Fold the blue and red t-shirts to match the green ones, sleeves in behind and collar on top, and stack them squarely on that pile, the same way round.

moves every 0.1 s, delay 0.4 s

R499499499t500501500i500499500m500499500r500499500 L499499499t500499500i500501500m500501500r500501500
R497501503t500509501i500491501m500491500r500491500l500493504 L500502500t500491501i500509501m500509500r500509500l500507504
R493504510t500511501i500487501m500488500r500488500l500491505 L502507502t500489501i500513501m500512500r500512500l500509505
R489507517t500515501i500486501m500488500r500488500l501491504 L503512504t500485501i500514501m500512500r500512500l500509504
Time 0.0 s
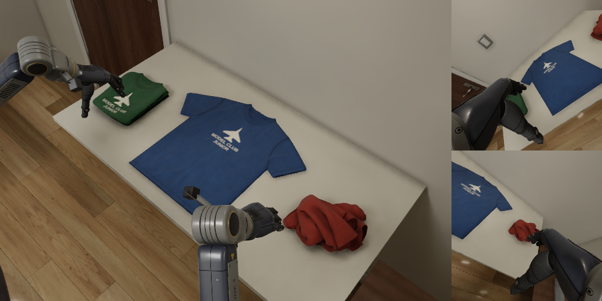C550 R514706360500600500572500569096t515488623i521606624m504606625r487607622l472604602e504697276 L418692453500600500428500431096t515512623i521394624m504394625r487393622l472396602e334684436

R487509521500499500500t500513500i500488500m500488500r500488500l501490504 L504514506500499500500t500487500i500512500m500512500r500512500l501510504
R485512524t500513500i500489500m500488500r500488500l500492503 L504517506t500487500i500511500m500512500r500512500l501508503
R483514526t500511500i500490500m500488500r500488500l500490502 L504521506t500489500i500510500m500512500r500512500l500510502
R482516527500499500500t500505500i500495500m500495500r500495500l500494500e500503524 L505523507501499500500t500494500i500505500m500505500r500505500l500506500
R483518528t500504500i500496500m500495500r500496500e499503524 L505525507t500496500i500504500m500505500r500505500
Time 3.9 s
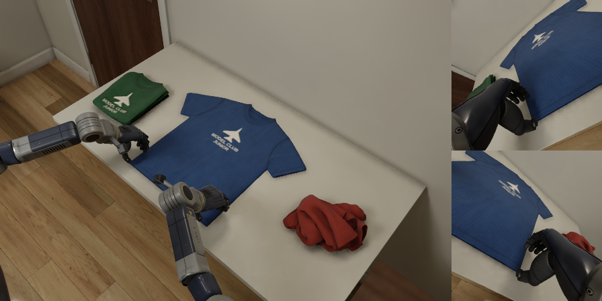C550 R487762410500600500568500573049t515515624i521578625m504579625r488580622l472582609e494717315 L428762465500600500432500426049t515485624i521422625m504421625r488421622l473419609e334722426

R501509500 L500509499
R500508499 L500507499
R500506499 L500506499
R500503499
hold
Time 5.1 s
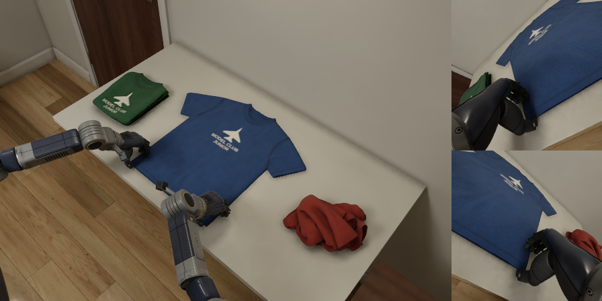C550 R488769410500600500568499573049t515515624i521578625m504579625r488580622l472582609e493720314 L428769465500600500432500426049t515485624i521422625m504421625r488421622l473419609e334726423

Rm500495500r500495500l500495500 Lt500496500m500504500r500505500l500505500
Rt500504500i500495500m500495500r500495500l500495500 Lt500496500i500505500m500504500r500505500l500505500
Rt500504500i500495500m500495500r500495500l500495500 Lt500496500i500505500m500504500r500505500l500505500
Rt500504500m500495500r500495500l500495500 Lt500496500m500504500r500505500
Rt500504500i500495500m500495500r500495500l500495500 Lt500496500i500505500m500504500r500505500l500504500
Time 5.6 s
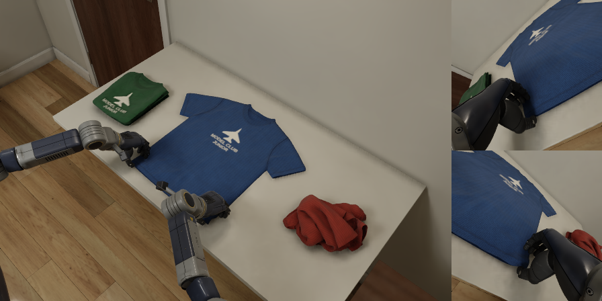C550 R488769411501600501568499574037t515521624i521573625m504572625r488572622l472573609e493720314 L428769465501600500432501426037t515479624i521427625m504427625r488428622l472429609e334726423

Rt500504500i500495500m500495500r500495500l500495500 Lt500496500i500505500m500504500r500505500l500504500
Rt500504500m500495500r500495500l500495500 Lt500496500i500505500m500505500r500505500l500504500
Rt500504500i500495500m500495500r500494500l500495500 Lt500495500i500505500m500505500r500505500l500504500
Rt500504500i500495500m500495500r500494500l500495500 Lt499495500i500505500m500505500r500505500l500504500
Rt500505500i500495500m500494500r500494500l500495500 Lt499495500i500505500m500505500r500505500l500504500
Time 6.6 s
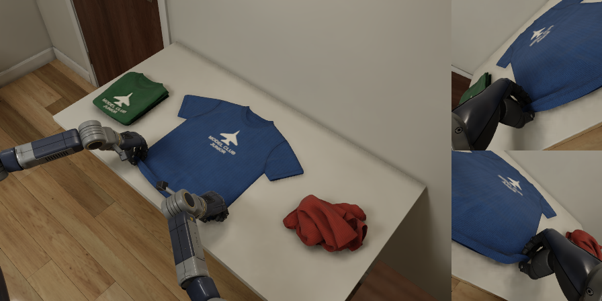C550 R488769411500600501568499574013t515532624i521561625m504559626r488556622l472558609e493720315 L428769465501600500432501426013t515467625i521439626m504439625r488444622l472442609e334726423

Rt500507499i500494499m500498499l500497500 Lt500493500m500506500
Rt500504499i500493499m500499499 Lt500492499m500506499
Ri500493498 Lt500496498i500503499m500502499
Rt501513496i500494498m500495498 Lt501483493i500510497m500505497
Rt502527490i499489495m501492496 Lt503470486i499517494m501509495
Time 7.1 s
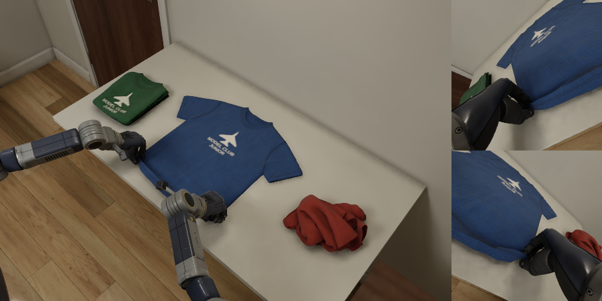C550 R488769411501600501568499574003t515536626i521555626m504552626r487548622l472550609e493720315 L428769465501600500432501426003t515463625i521444627m504446626r488452622l472449609e334726423

Rt504538482i498483491m501489494 Lt505461480i498521491m501511494
Rt505540480i498481490m501488494
hold
hold
Li494517492
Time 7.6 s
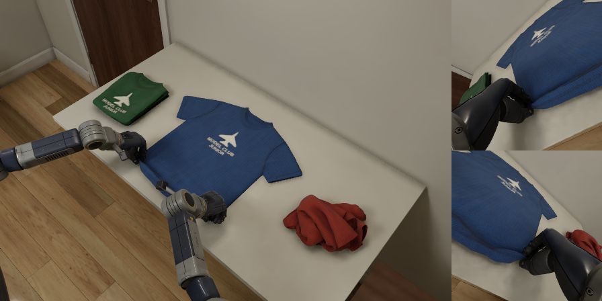C550 R488769410500600500568499574001t515536625i521552626m504552626r488547622l472549609e493720315 L428769465500600500432500426000t515461625i521445626m504447626r488453622l473451609e334725423

Lt505465481
hold
L499502499500500500500
R500502499
R500497499 L500497500
R500491498 L500490500e500492505
R499483498 L499483499
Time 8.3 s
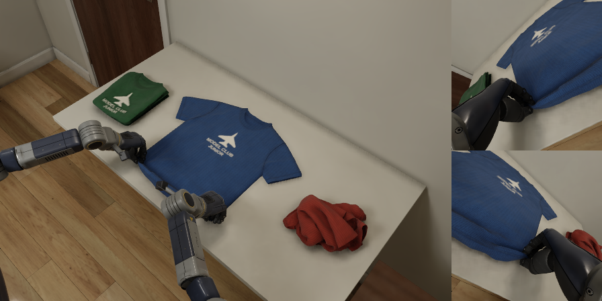C550 R488769410500600500568500574000t515539625i521553626m504553626r488547622l472549609e493720315 L428769465500600500432500426000t515458625i526448625m504446626r488453622l473451609e334726423

R498477497 L499478497
R498474497e506488502 L499473498
R498472497501500499500e506486502 L499471498501500499500
R498471496502500498500e505488501 L499471498502500499500
R497471496502500498500e504491500 L498471497502500498500
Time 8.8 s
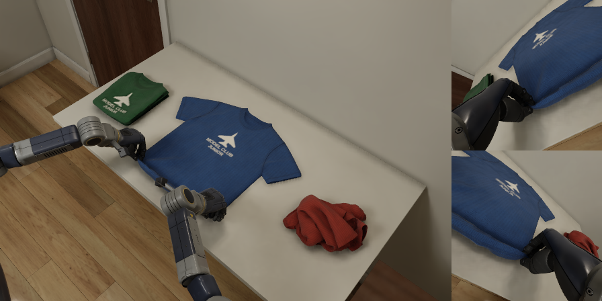C550 R488764410500600500568500573000t515540625i521554626m504552626r488547622l472549609e494718315 L428764465500600500432500426000t515457624i526448625m504446626r488453622l473451609e334723425

R497472496503500498500e504490501 L497471496503500497500
R497472496503500497500e504489501 L497471496503500497500
R497471495503500497500e504488501 L497471496503500497500
R497471495503500498500 L497471495503500498500
R496472495503500498500 L496472495503500498500
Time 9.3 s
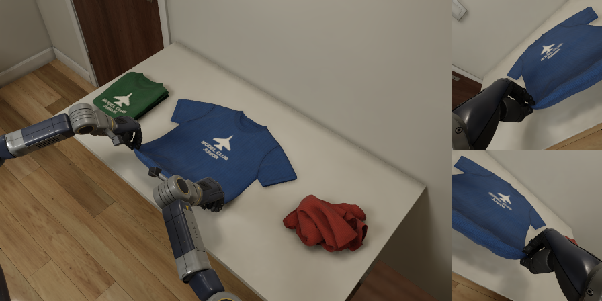C550 R487749409503600503568496573000t515540625i521554626m504553626r488547622l472549609e497712315 L427749465503600503432504426000t515457624i526448625m504446626r488453622l473451609e333718427

R496472495503500497500 L496472495503500497500e496488503
R496474495503500497500 L496474494503500497500
R497477495502500498500 L496476494502500498500
R498481495502500498500 L497481495502500498500
R498485497e502491501 L498484496
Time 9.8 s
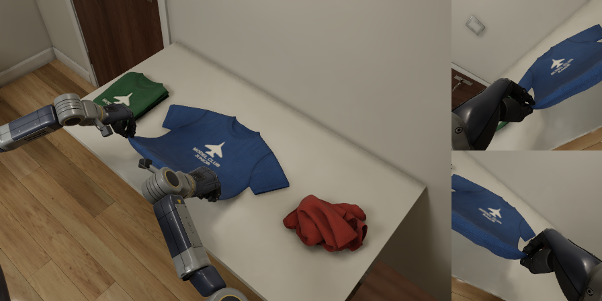C550 R485733407508599509567488573000t515540625i521554626m504553626r488547622l472549609e499706315 L425733463508599509433512427000t515457624i526448625m504446626r488453622l473451609e330713429

R499491497 L499491497
R499497498
hold
L499499499
hold
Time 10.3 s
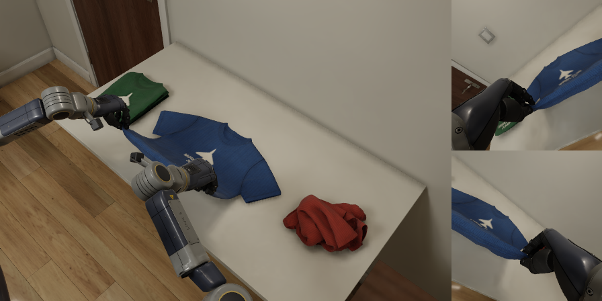C550 R484722406512599512567483572000t515540625i521554626m504553626r488547622l472549609e500701316 L424722461512599513434517427000t515457624i526448625m504446626r488453622l473451609e328708430

hold
hold
hold
hold
hold
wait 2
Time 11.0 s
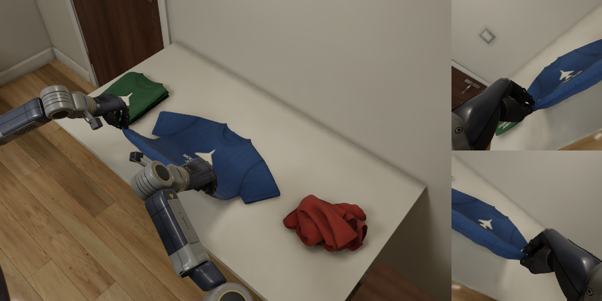C550 R484722406511599512567483573000t515540625i521554626m504553626r488547622l472549609e500700316 L424722461511599512434517427000t515457624i526448625m504446626r488453622l473451609e328708430

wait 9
Re498507501
R500499499e492523505
Re485535509
R499499499e481537510
R499499499501500499500e479535510
Re477533510
R500500498e475530511
Re473526511
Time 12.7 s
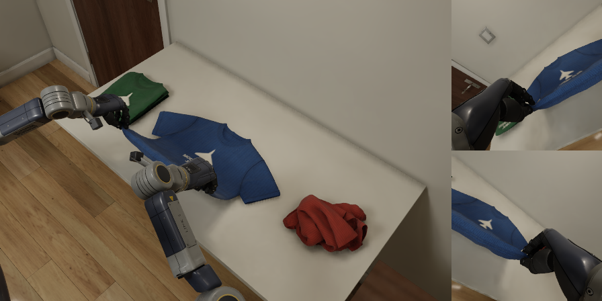C550 R484722406511599512567483573000t515540625i521554626m504553626r488547622l472549609e497709318 L424722461511599512434517427000t515457624i526448625m504446626r488453622l473451609e328708430

Re472523512
Re472521512
Re471518512
Re471515512
Re471513512
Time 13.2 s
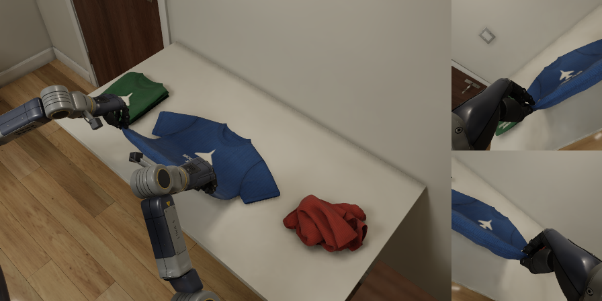C550 R484722406512598513567482573000t515540625i521554626m504553626r488547622l472549609e483726324 L424722461511599512434517427000t515457624i526448625m504446626r488453622l473451609e328708430

Re471511511
Re470508511
Re470506511
Re471504511
Re471502511
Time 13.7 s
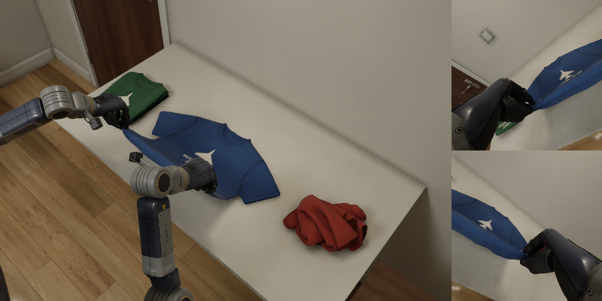C550 R484722406512598513567483573000t515540625i521554626m504553626r488547622l472549609e467736331 L424722461511599512434517427000t515457624i526448625m504446626r488453622l473451609e328708430

Re471501510
Re471499510
Re470497511
Re470495510
Re470492510
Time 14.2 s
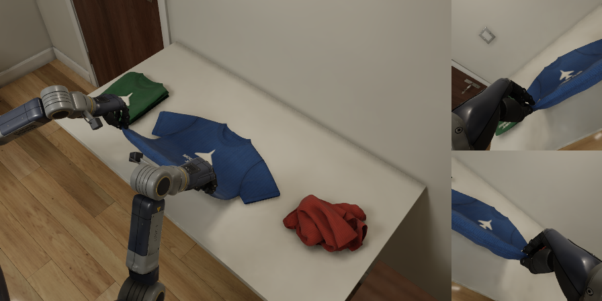C550 R484722406512598513567483573000t515540625i521554626m504553626r488547622l472549609e451740337 L424722461511599512434517427000t515457624i526448625m504446626r488453622l473451609e328708430

Re470490510
R500497498e474490510 L500498498501500499500
R499492497e485491508 L499492497
R498487496501501499500 L498486496501500499500
R498483495502501498500 L497483495502501499500
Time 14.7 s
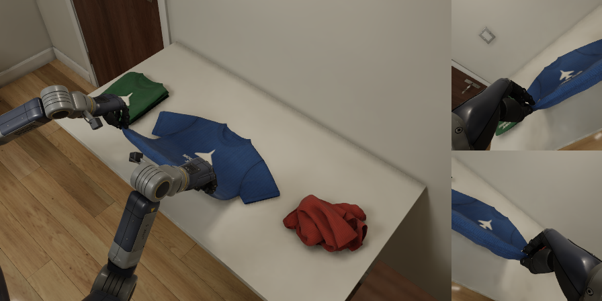C550 R484722406512598513566482573000t515540625i521554626m504553626r488547622l472549609e434738342 L424722461511599512434517427000t515457624i526448625m504446626r488453622l473451609e328708430

R497481495502500498500 L497481495502501499500
R496478494502500498500 L496478494502500498500e497489502
R495476493502500498500 L495476493502500498500e496487502
R494474492502500498500 L494473493502500498500
R494472492503500498500 L494471492503500498500
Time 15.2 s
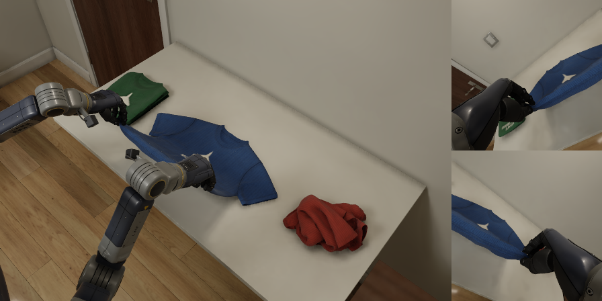C550 R483716405514598515567480572000t515540625i521554626m504553626r488547622l472549609e427734346 L423716460513598515433520428000t515457624i526448625m504446626r488453622l473451609e328706430

R493470491503500498500e494483511 L493470491503500498500
R493470490503500498500e492481511 L493470490503500497500
R492470490503500498500 L492470490503500497500
R492470490502500497500 L492470490503500498500
R493470490502500497500 L493470490502500498500
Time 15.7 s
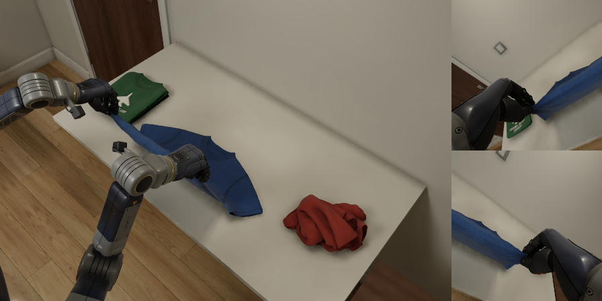C550 R480702402518597519566474571000t515540625i521554626m504553626r488547622l472549609e427728351 L420702457517597519434526429000t515457624i526448625m504446626r488453622l473451609e326700431

R493471489503500498500e490479509 L493470489502500497500e496484501
R492471489503500498500e478475508 L492470489503500497500e495484500
R490470488503500497500e473473506 L490470488503500498500e496485500
R490470488503500497500e472472504 L490470488503500497500e497485499
R491469488504500497500e473471502 L491469488504500497500e497485498
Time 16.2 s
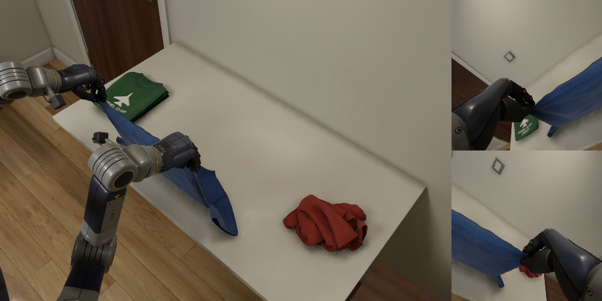C550 R476686397522595524564467569000t515541625i521554626m504553626r488547622l472549609e425718357 L416686452522595524436533430000t515457624i526448625m504446626r488453622l473451609e325692432

R490466487504500496500e473469500 L490466487504500497500e497482499
R489466485504500496500e476469498 L489465486504500496500e497483498
R488468485504500496500t505535481e483475498 L489467485504500496500e497485498
R489473486504500496500e485481496 L489473486504500497500e496489497
R491483488503500497500e485488495 L490483488503500497500e495494496
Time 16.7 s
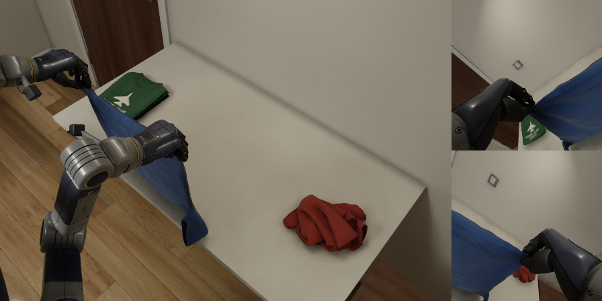C550 R471669392527591530562459567000t515541625i521554626m504553626r488547622l472549609e411702360 L411669447527591530438541433000t515457624i526448625m504446626r488453622l473451609e322683431

R492493490e488496495 L492493490
R494504491499500500500e492502496 L494504492500500500500
R495514492498500502500 L495513492498500502500
R496520494498500502500 L496519493498500503500
R496523495498500502500e487514491 L497523494498500502500
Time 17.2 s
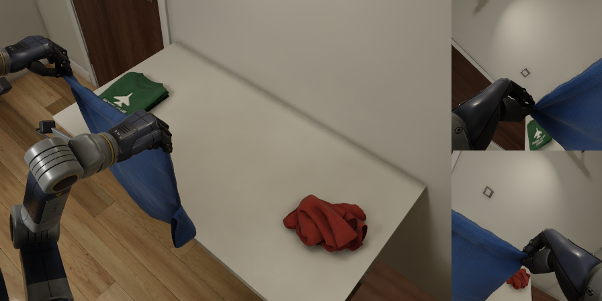C550 R465655385533587536559451564000t515541624i521554626m504553626r488547622l472549609e400690358 L405655440533587536441549436000t515457624i526448625m504446626r488453622l473451609e320676429

R497526495498500502500e481514487 L497526495498500502500
R497525495e489517489 L497525496498500502500
R498524496499500501500e495520492 L498524497
R500521497 L499520497499500501500
R500511498499500501500 L500510498
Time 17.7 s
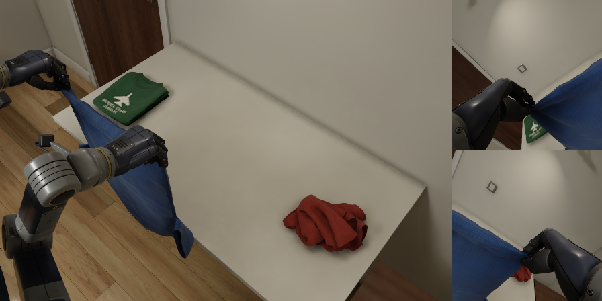C550 R462665383530589533561455566000t515541624i521554626m504553626r488547622l472549609e395694355 L403665438530589533440545434000t515457624i526448625m504446626r488453622l473451609e318681428

hold
R500499498 L500499498
hold
hold
hold
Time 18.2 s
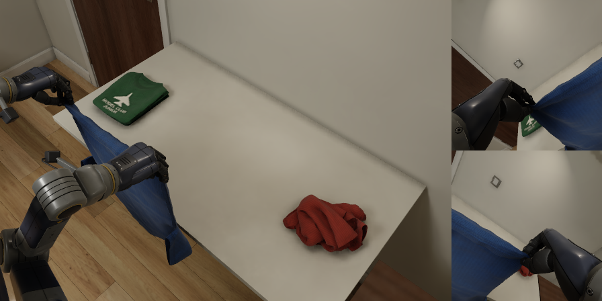C550 R462675382529591531561458567000t515541624i521554626m504553626r488547622l472549609e391703350 L402675437529591531439542433000t515457624i526448625m504446626r488453622l473451609e315690426

hold
hold
hold
hold
hold
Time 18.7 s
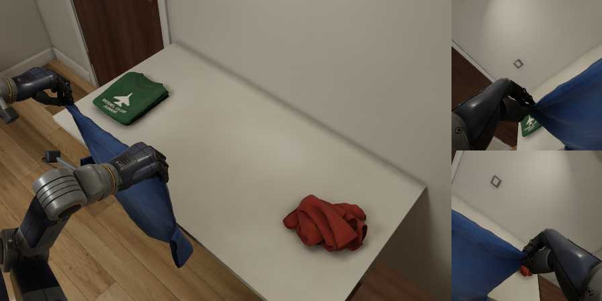C550 R462675382529591531561458567000t515541624i521554626m504553626r488547622l472549609e392703351 L402675437528591531439542433000t515457624i526448625m504446626r488453622l473451609e315690426

hold
hold
hold
hold
hold
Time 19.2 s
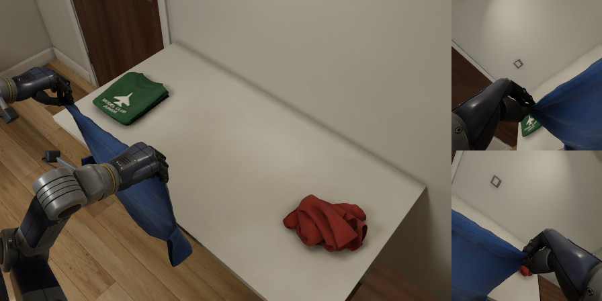C550 R462675382529591531561458567000t515541624i521554626m504553626r488547622l472549609e392703351 L402675437528591531439542433000t515457624i526448625m504446626r488453622l473451609e315690426

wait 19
B505500500
B515501500
B525501500
B534501500
B543501499
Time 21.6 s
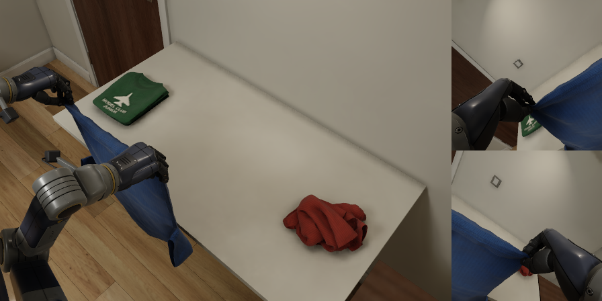C550 R462675382529591531561458567000t515541624i521554626m504553626r488547622l472549609e392703351 L402675437529591531439542433000t515457624i526448625m504446626r488453622l473451609e315690426

B549502499
B553502500
B556502500
B557502499
B556502499
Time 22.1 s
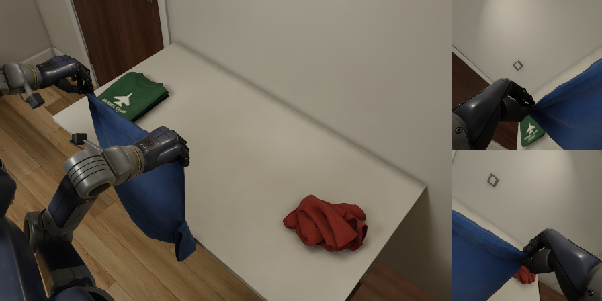C550 R474675394529591531561458567000t515541624i521554626m504553626r488547622l472549609e402703362 L414675449529591531439542433000t515457624i526448625m504446626r488453622l473451609e326690437

B554502500
B549502500
B542502500
B535501500
B526501500
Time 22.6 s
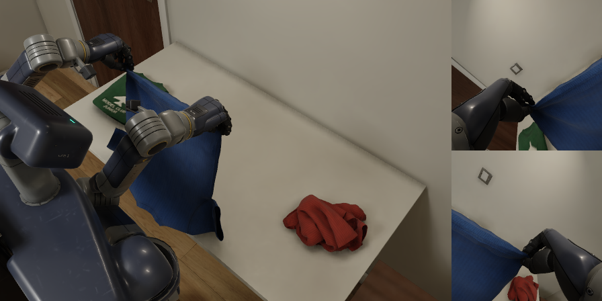C550 R496675417529591531562458567000t515541624i521554626m504553626r488547622l472549609e424703384 L437675472528591531438542433000t515457624i526448625m504446626r488453622l473451609e348690460

B516500499
hold
hold
hold
hold
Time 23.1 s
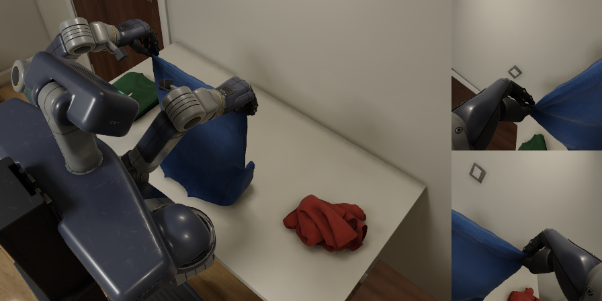C550 R510675432529591531562458567000t515541624i521554626m504553626r488547622l472549609e439703400 L450675487528591531438542433000t515457624i526448625m504446626r488453622l473451609e363690476

hold
hold
hold
hold
hold
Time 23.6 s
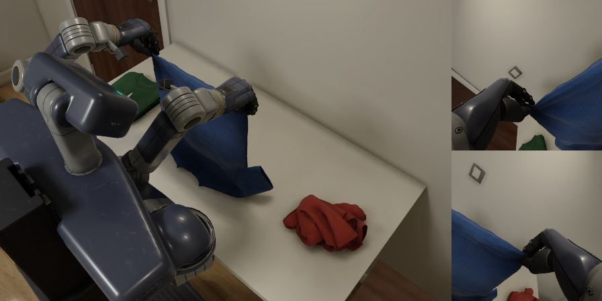C550 R510675431529591531561458567000t515541624i521554626m504553626r488547622l472549609e440703400 L450675486529591531438542434000t515457624i526448625m504446626r488453622l473451609e364690477

L500499498 B498500500
B489500500
B475500500
R497498495 B461500500
B450500501
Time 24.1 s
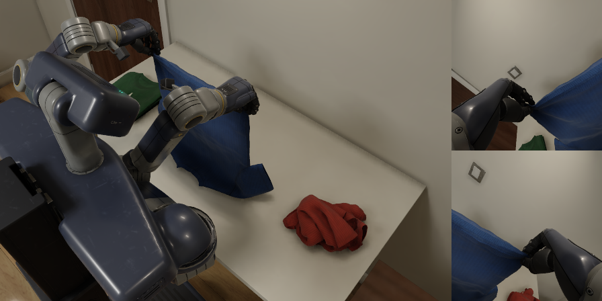C550 R510675431529591531562458567000t515541624i521554626m504553626r488547622l472549609e440703401 L451675487529591531438542434000t515457624i526448625m504446626r488453622l473451609e364690477

B444500501
B445500501
B451500501
B461500501
B474500500
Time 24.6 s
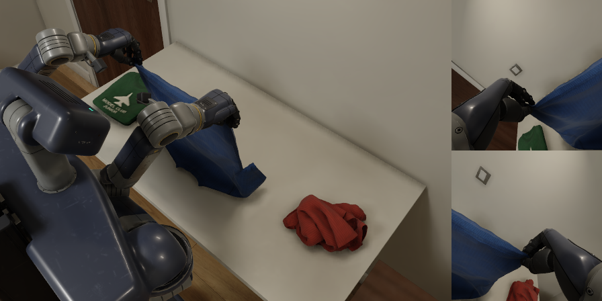C550 R496675418529591531561458567000t515541624i521554626m504553626r488547622l472549609e428703389 L436675473529591531438542433000t515457624i526448625m504446626r488453622l473451609e353689466

B489500500
hold
hold
hold
hold
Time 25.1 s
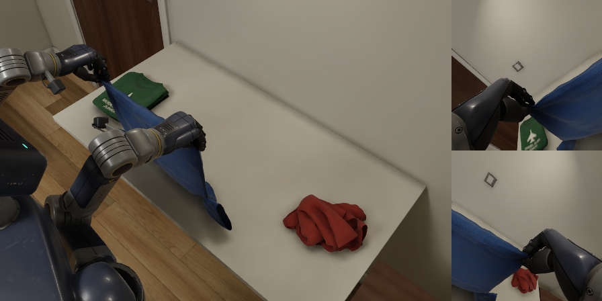C550 R480674402529590531561457567000t515541624i521554626m504553626r488547622l472549609e411703373 L420674458529590531439543434000t515457624i526448625m504446626r488453622l473451609e335690449

hold
hold
hold
hold
hold
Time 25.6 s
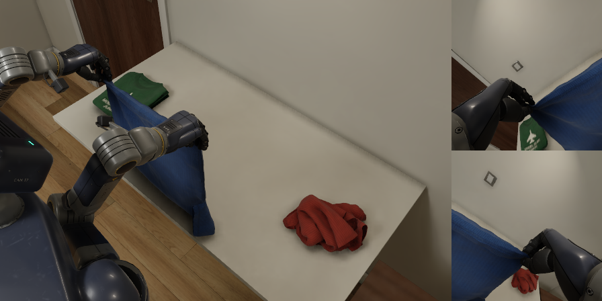C550 R481675404529591531561458567000t515541624i521554626m504553626r488547622l472549609e411703373 L421675459528591531439542433000t515457624i526448625m504446626r488453622l473451609e335690449

hold
hold
hold
hold
hold
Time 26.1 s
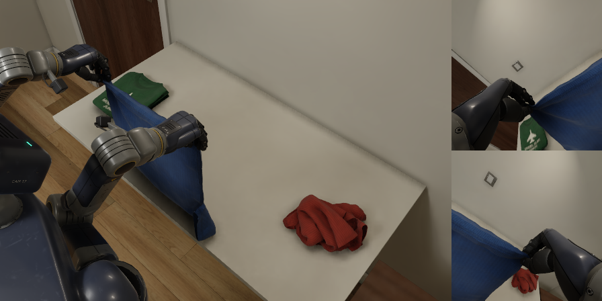C550 R481675404529591531561458567000t515541624i521554626m504553626r488547622l472549609e411703372 L421675459528591531439542433000t515457624i526448625m504446626r488453622l473451609e335690448

hold
hold
hold
hold
hold
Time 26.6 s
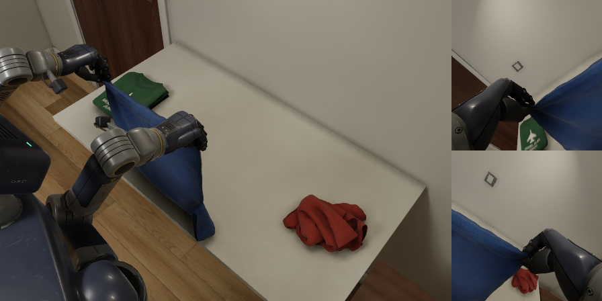C550 R481675403529591531561458567000t515541624i521554626m504553626r488547622l472549609e411703372 L421675459528591531439542433000t515457624i526448625m504446626r488453622l473451609e335690448

hold
hold
hold
hold
hold
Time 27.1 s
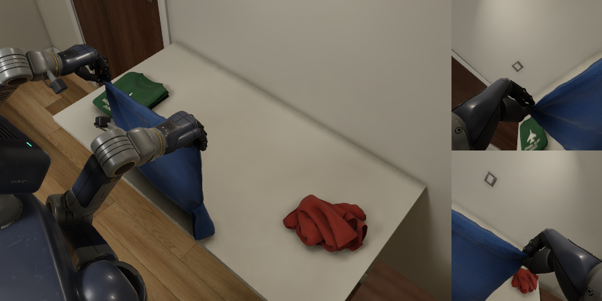C550 R481675403529591531561458567000t515541624i521554626m504553626r488547622l472549609e411703372 L421675459529591531439542433000t515457624i526448625m504446626r488453622l473451609e335690448

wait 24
B497500500
B487500500
B472500500
B458500500
B450500500
B450500500
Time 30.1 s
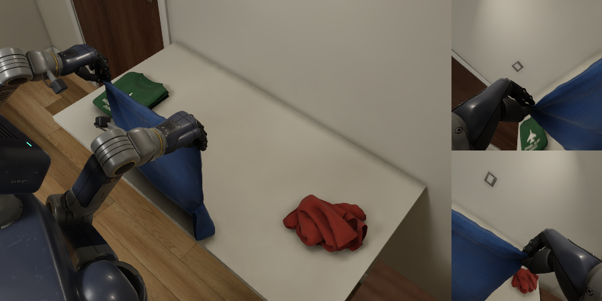C550 R481675403529591531561458567000t515541624i521554626m504553626r488547622l472549609e410703372 L421675459528591531439542433000t515457624i526448625m504445626r488453622l473451609e334690448

B458500500
B471500500
B487500500
hold
hold
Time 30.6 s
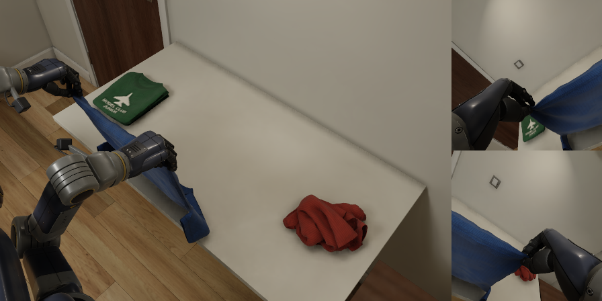C550 R463674387529590531561457567000t515541624i521554626m504553626r488547622l472549609e394703357 L403674442529590532439543433000t515457624i526448625m504445626r488453622l473451609e318689432

hold
hold
hold
hold
hold
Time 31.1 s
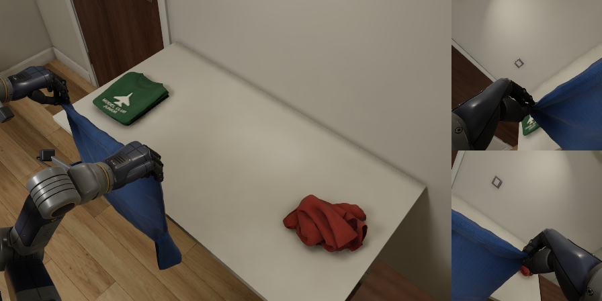C550 R459675383529591531561458567000t515541624i521554626m504553626r488547622l472549609e389703351 L400675438528591531438542433000t515457624i526448625m504445626r488453622l473451609e313690427

hold
hold
hold
R499505498 L499504498
R500511498499500501500 L500511498499500501500
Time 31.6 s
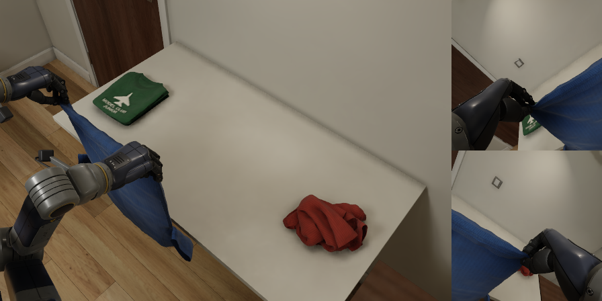C550 R459675382529591531561458567000t515541624i521554626m504553626r488547622l472549609e389703351 L399675437529591531439542433000t515457624i526448625m504445626r488453622l473451609e313690427

R501514499 L501515499
R502516499499500501500 L501516499499500501500
R501518500499500501500 L501517500499500501500
R502519500499500501500 L502518500499500501500
R503521501499500502500 L503520500498500502500
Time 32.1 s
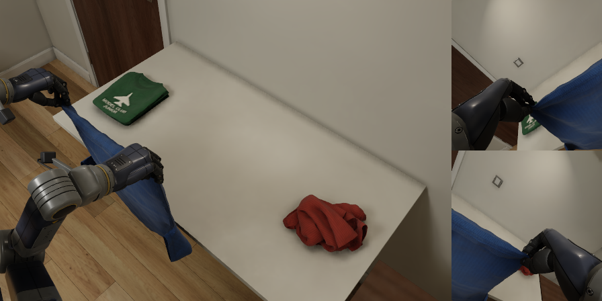C550 R459677382528591530561459567000t515541624i521554626m504553626r488547622l472549609e389705351 L399677438528591530438541433000t515457624i526448625m504445626r488453622l473451609e313691427

R503522501498500502500 L503522501e499515494
R504523502498500502500 L504524502499500502500e497517493
R504525503498500502500 L504525503498500502500e499518493
R505526504498500502500 L505525504498500502500
R506526504498500502500e502516491 L505525505498500502500
